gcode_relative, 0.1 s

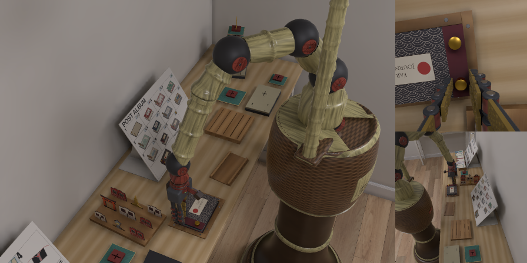R 296 487 49, 0 -1 -100, -15 99 -1, 26. Base. Camera -431 1282 1447, 46 -57 -67, -79 -62 -1

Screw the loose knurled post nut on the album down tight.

G91 G1 X0.3 Y0.2 Z0.2 A0.1 B0.0 C11.6 S26.1
